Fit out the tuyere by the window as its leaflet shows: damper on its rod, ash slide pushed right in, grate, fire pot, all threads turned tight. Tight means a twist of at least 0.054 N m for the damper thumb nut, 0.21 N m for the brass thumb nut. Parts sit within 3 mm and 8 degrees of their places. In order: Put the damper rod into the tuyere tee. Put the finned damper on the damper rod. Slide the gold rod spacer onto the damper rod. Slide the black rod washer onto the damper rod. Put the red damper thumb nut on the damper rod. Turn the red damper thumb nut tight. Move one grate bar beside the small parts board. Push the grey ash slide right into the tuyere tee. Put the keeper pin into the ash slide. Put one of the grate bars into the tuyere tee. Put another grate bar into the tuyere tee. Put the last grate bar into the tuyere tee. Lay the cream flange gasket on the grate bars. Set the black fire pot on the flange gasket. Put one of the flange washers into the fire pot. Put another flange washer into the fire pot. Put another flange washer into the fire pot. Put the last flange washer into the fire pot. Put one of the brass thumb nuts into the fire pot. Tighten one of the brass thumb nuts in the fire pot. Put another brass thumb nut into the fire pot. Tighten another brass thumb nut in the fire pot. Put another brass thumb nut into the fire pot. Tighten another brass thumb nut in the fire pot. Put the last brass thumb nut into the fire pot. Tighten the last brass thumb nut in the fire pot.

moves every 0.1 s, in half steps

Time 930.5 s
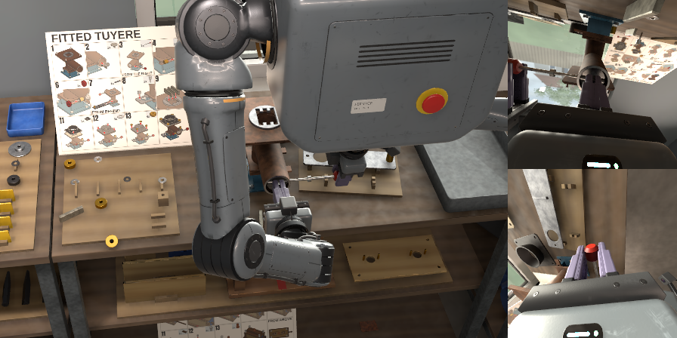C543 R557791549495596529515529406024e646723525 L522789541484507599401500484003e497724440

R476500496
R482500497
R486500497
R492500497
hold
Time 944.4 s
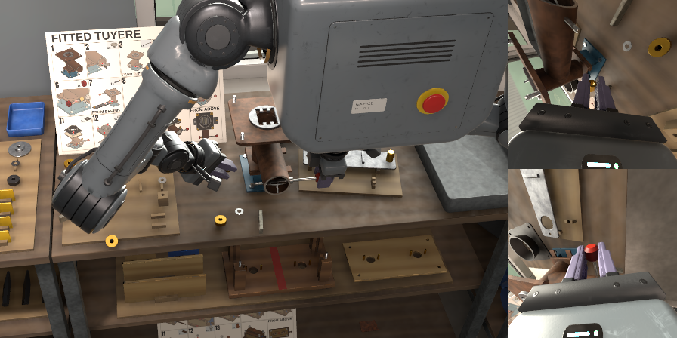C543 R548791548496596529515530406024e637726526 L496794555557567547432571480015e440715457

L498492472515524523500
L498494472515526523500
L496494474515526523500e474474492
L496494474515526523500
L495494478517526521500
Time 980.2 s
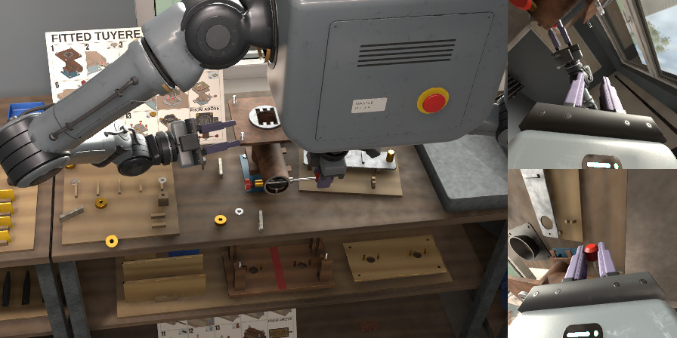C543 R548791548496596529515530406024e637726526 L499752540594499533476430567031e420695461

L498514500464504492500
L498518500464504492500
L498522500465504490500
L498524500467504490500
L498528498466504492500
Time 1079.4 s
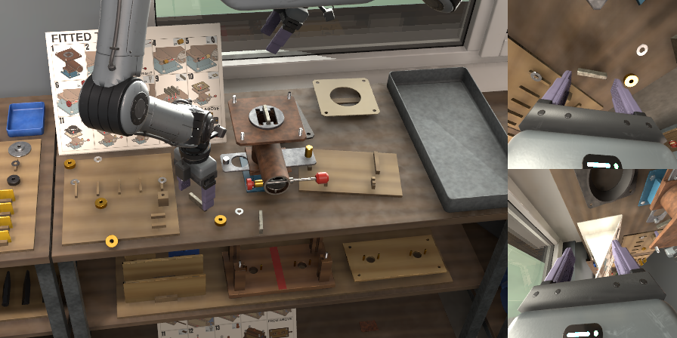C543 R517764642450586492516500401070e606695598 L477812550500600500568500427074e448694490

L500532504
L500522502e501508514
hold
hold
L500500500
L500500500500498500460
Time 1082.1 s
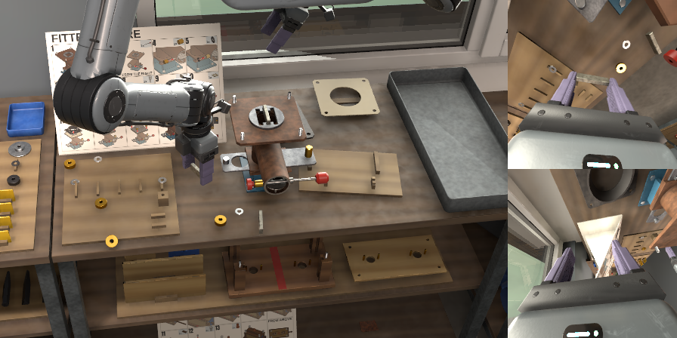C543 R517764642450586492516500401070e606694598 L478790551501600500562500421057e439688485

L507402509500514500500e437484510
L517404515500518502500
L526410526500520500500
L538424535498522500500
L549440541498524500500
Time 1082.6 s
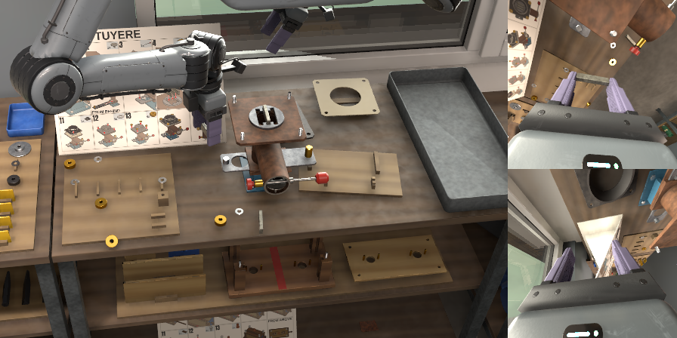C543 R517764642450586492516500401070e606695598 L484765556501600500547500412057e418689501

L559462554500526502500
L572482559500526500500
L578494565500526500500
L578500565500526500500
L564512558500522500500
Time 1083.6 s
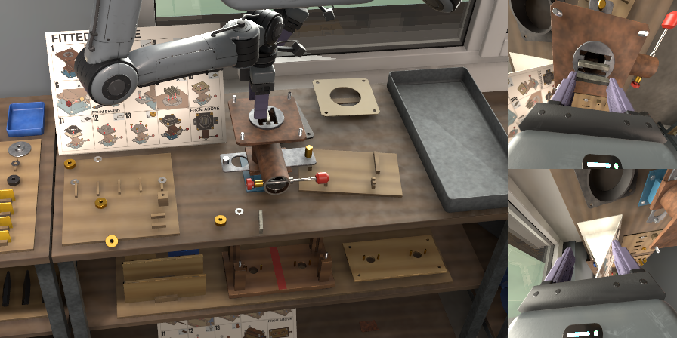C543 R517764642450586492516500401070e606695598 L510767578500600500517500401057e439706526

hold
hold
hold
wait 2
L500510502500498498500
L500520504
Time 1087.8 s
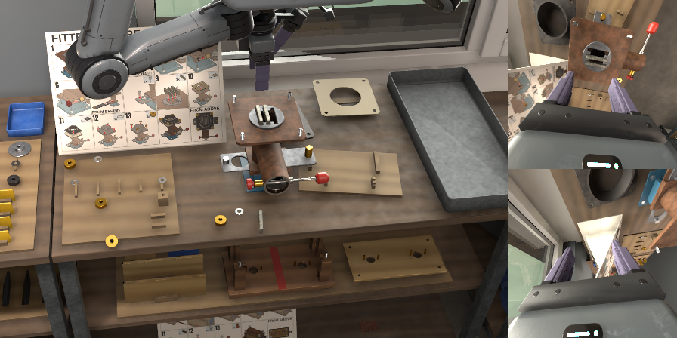C543 R517764642450586492516500401070e606695598 L510747581505600505517504401065e434705528

L499530516517502485500e492488441
L497532510517504483500e490484433
L498536500517506479500e491478425
L497536488516506475500e489470419
L496534472514508473500e487462419
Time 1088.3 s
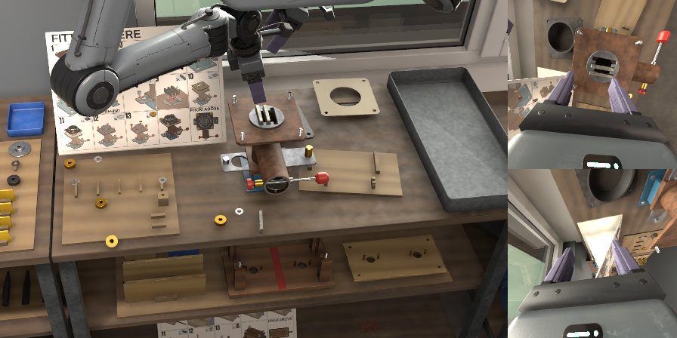C543 R517764642450586492516500401070e606695598 L510757582523595519514516402065e432699509

L495530454510510471500e483456419
L496524436506512468500e485452421
L495516422502512466500e485448427
L494506411496510464500e484446433
L492496405492510465500e486446441
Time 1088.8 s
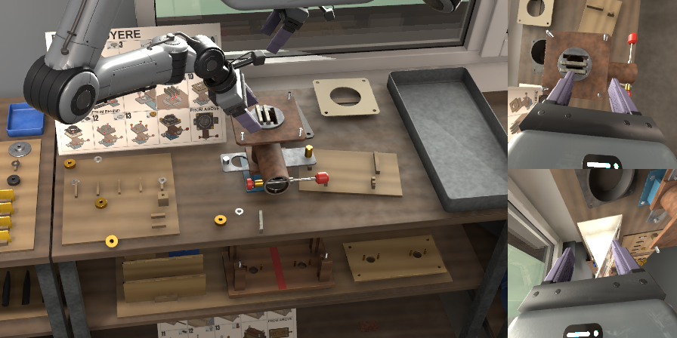C543 R517764642450586492516500401070e606695598 L508762563553583518510516402065e427686489

L492488403490508467500e487448451
L490482409488506471500e487452459
L489478421488506473500e488460469
L492478437489504477500e491468477
L493482453491504485500e493476484
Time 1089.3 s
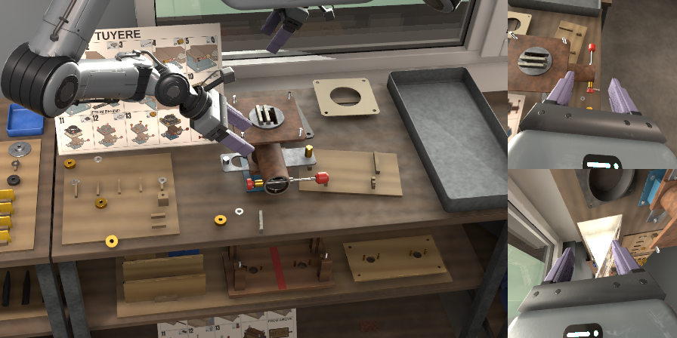C543 R517764642450586492516500401070e606694598 L505757540574567507506503400065e424673478

L496488470495502492500e495486492
L499494488e498494496
hold
hold
hold
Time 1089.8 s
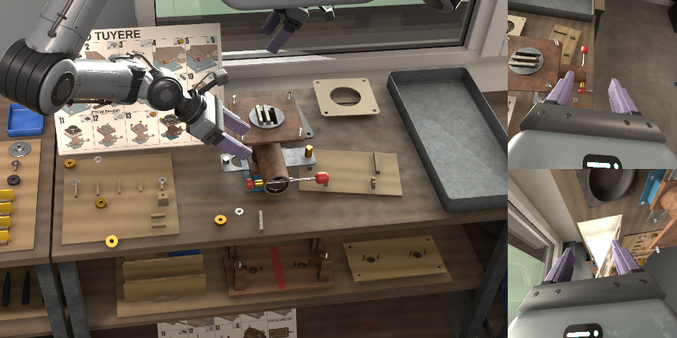C543 R517764642450586492516500401070e606695598 L504755536576565504506500400065e423671476

L500518500
L500540500500500500504
L500568502
L500592500500500500508
L502604500
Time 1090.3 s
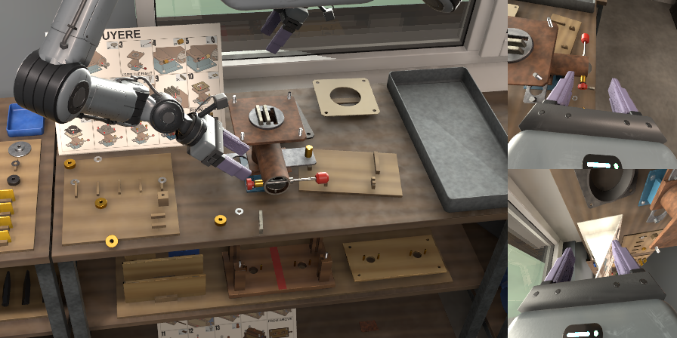C543 R517764642450586492516500401070e606695598 L505773536576564504506500400068e427678480

L500608500500500500509
L500608500
L502604500
L506592500
L508576501
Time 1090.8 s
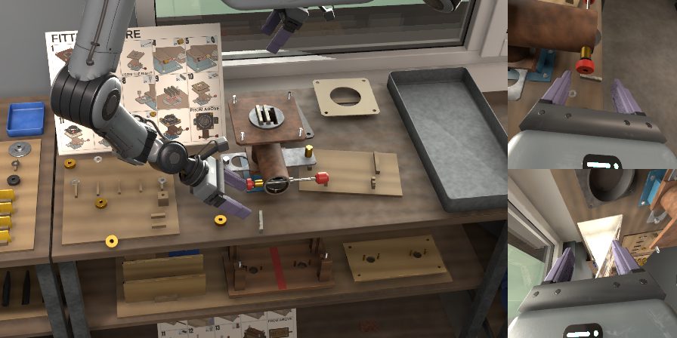C543 R517764642450586492516500401070e606695598 L506801536577564505506500400074e436693494

L512552499
L514532501
L510514501
L504504500
hold
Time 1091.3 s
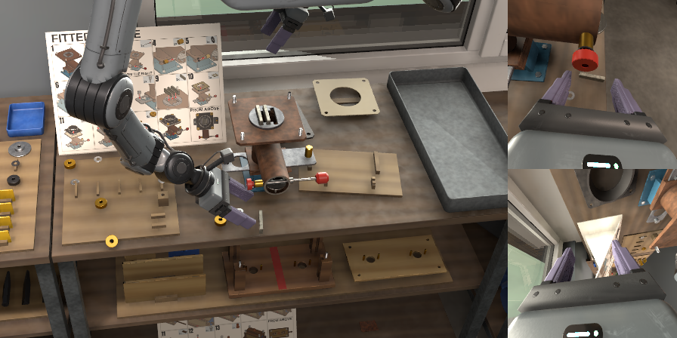C543 R517764642450586492516500401070e606695598 L508807536577564505506500400074e440698499

hold
hold
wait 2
L510508501500502500500
L520516501500504500500
L530522502500504500500
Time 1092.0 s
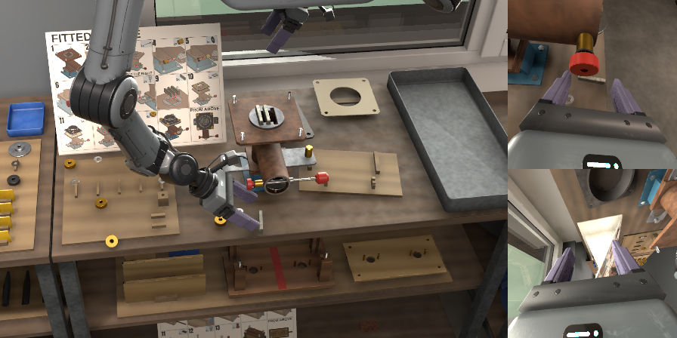C543 R517764642450586492516500401070e606695598 L511809537577564503504500400074e442699501

L532524500500504500500
L526520502
L518514501500502500500
hold
L502502500
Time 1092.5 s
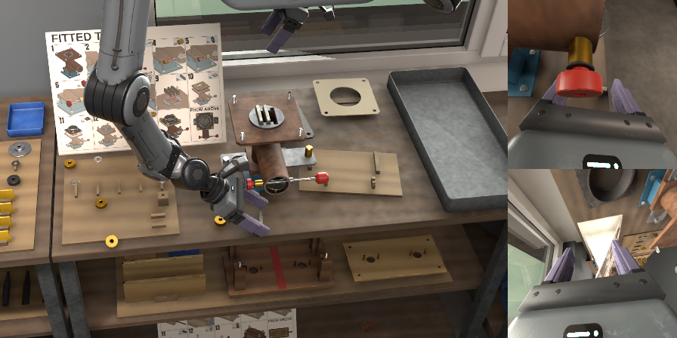C543 R517764642450586492516500401070e606695598 L517813537577564502502500400074e447702506

L500500498498500500460
L500500500500500500460
L500500502500500500460
hold
L500500500500500500460
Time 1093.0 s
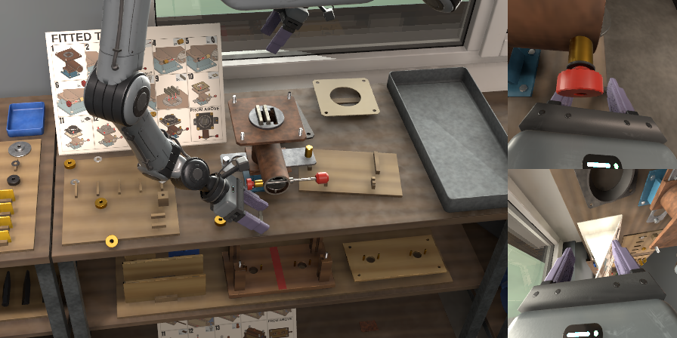C543 R517764642450586492516500401070e606695598 L516813536577564501502500400057e447702507

L500500500500500500490
L500500500500500500490
L500500500500500500490
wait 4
L496488500
L488474499
L474468496
L466464500
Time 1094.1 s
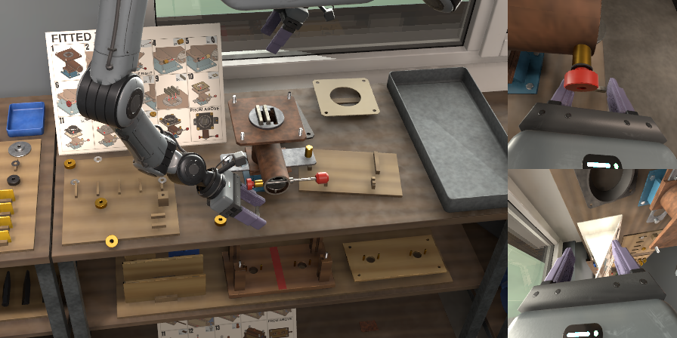C543 R517764642450586492516500401070e606695598 L514809536577564501502500400057e443700502

L466460504
L467458508
L467450514500498500500
L465440518e460472473
L461428521
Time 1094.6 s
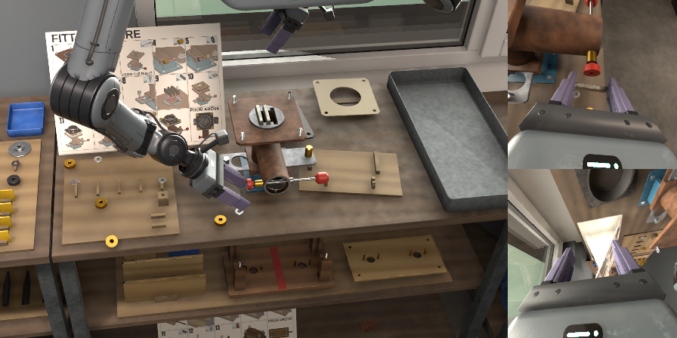C543 R517764642450586492516500401070e606695598 L505797539576565502503500400057e434693494

L458420527500498498500
L462416536
L467418546500496498500
L476428563500496500500
L489442575500496500500
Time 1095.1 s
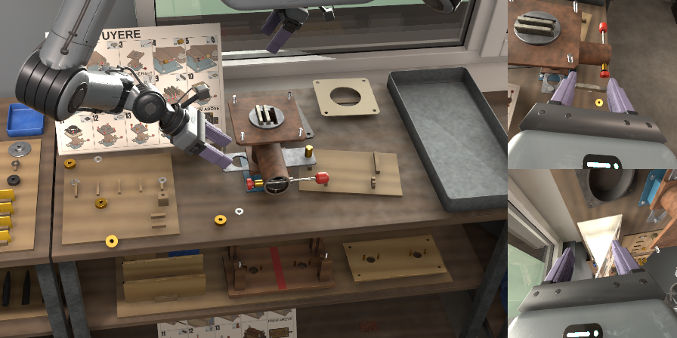C543 R517764642450586492516500401070e606695598 L494773551576565503505499400057e423686491

L506458589500494498500
L524472592500494498500
L546478587500494500500
L561478576500494500500
L577474553500494500500
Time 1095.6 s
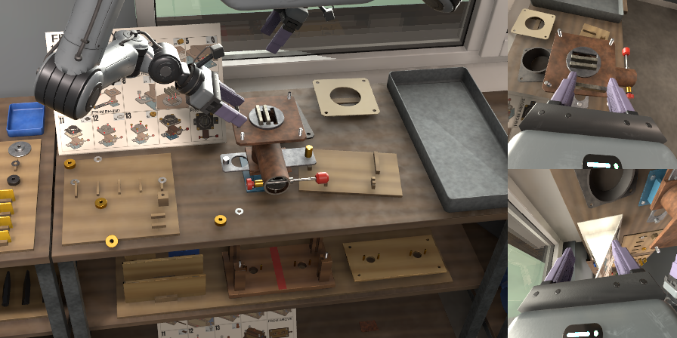C543 R517764642450586492516500401070e606695598 L504765574576564508511499401057e429696503

L584474536502492500500
L581484523
L565496516500496500500
L537510510
L512520503
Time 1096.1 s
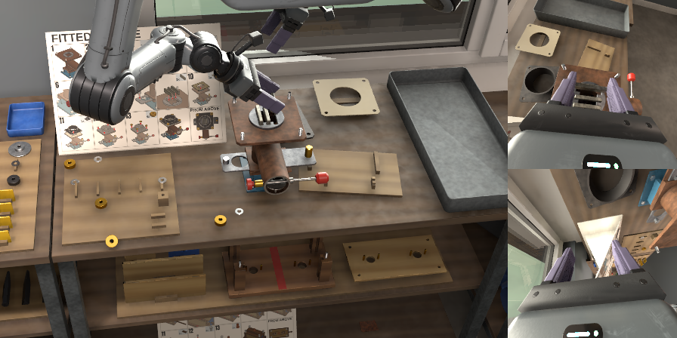C543 R517764642450586492516500401070e606695598 L522761580576564511515500401057e441701506

L500514500
hold
hold
hold
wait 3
L500510500500498498500
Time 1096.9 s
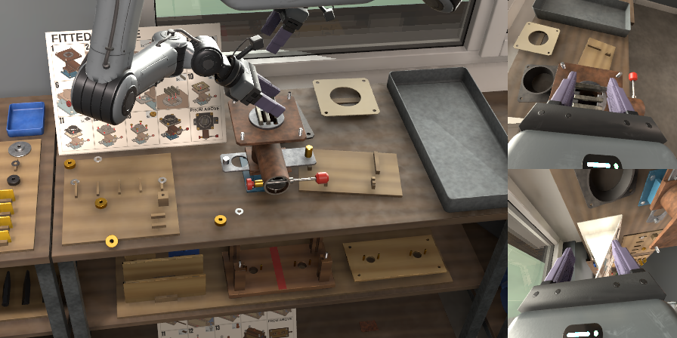C543 R517764642450586492516500401070e606695598 L522764581576564511515500401057e441701506

L498518500
L498518500
L498516500
L500514500
L500512500
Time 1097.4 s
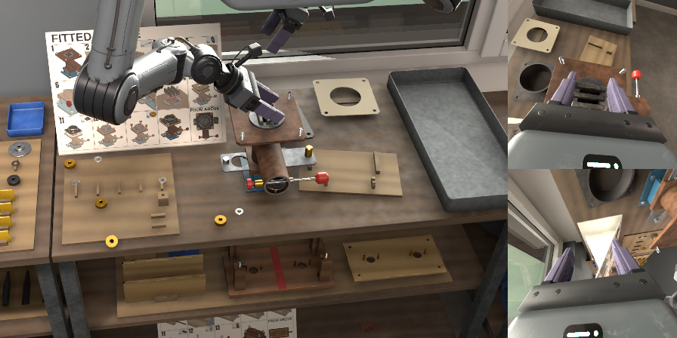C543 R517764642450586492516500401070e606695598 L522769580576564512516500401057e442701507

hold
L500502500
hold
hold
L500500500500500500510
L500500500500500500508
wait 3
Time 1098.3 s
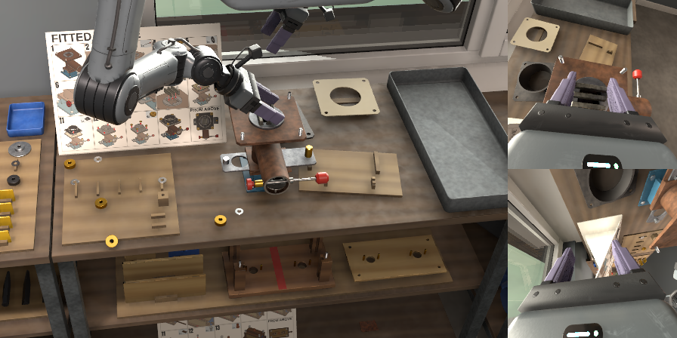C543 R517764642450586492516500401070e606695598 L522769580576564512516500401065e442702507

hold
hold
hold
R512508499500500496500 L500486500
R530518498501500492496 L498470498
R554534496503502486500 L493462488500504504500
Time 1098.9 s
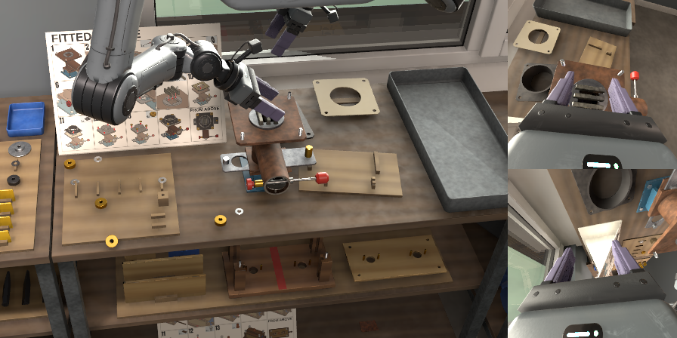C543 R522767642454589493516500401070e607694598 L522765580576564512515500401065e441701506

R575546493503502480492 L486462475501508508500
R585552491503502478500 L475472458503512514500
R589554494504502476496 L464482444505516518500
R589556494504502476500 L456488431505520522500
R589556494504502476500 L449492425506522526500
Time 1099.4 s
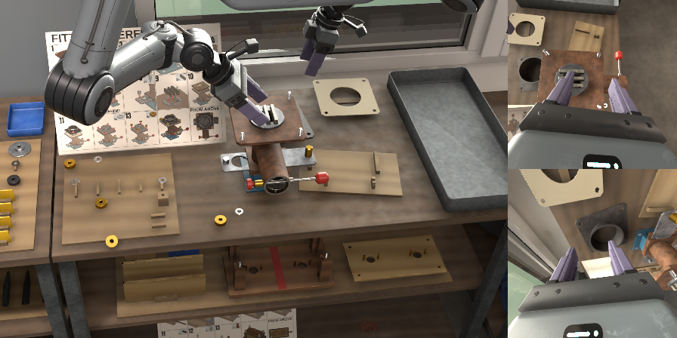C543 R546782639474597496514500401058e616693594 L512759566565576504500505400065e432695499

R589554494504502476500 L445496428506522528500
R589554492504502476500 L442502434506522528500
R583552493503502478500 L437506448506524526500
R572548495503504480497 L431510457506524526500
R562544496503502482500 L424514469506524528500
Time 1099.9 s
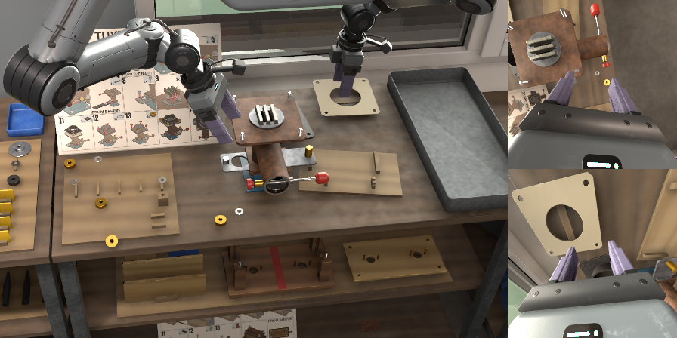C543 R568796637495600499511500401058e621691591 L494760550543590498476509403065e420684491

R552542495503500486500 L419518475506524528500
R532536498503500492500 L417522487506522528500
R512526499 L412524492506522528500
R502514500500500498500 L408526500506524528500
L408528504506522528500
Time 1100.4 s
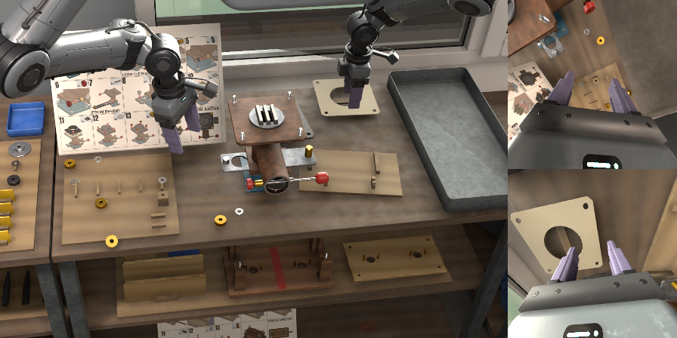C543 R574804636500600500511500401055e620692591 L469767549516599497453506412065e409676493

L413526508504520526500
R500498500 L423524509505518522500
L443518508505514516500
L464508506503508510500
L484504503502504506500
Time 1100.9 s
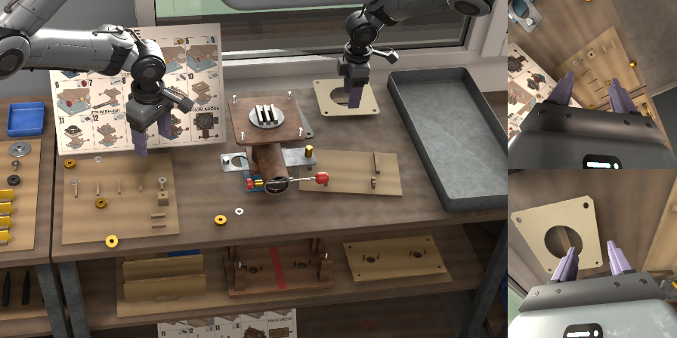C543 R574803636500600500511500401055e619692591 L453771551500600500441500419065e401670496

L496502502500502502500
hold
hold
hold
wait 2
R502510502
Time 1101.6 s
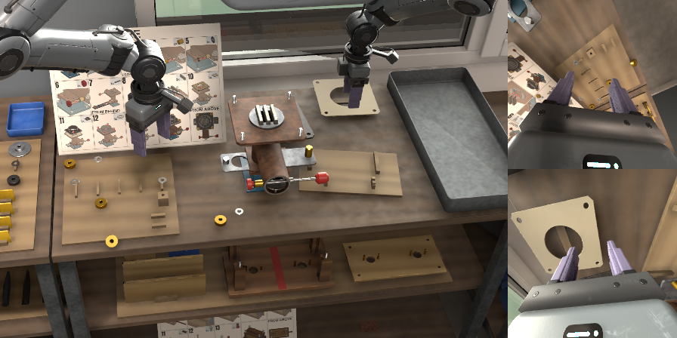C543 R574804636500600500511500401055e619692591 L453771551500600500441500419065e401671497

R504520506
R504530506500500502500
R502538504
R502532502
R500522500
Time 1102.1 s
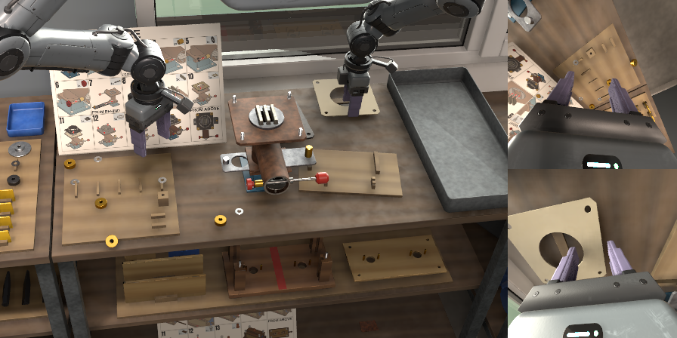C543 R575812638500600500511500401055e614694592 L453771551500600500441500419065e401671497

R500516500
R500512498
R500506500
hold
hold
R500500500500500500460
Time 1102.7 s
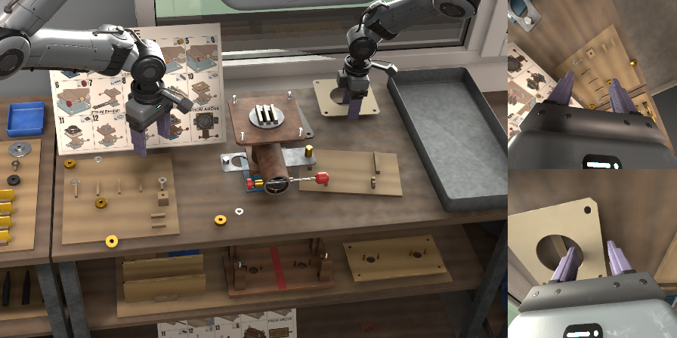C543 R575814637500600500511500401055e613695592 L453771551500600500441500419065e401671497

R500500500500500500460
R500500500500500500460
R500500500500500500460
R500500500500500500490
R500500500500500500490
R500500500500500500490
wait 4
R500486500
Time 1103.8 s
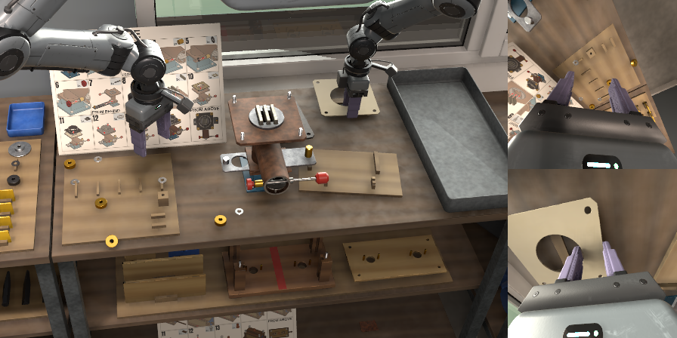C543 R575814638500600500511500401039e613695592 L453771551500600500441500419065e401671497

R500468500
R500456500
R496448496500498500500
R494446494500494500500
R492444493500492500500
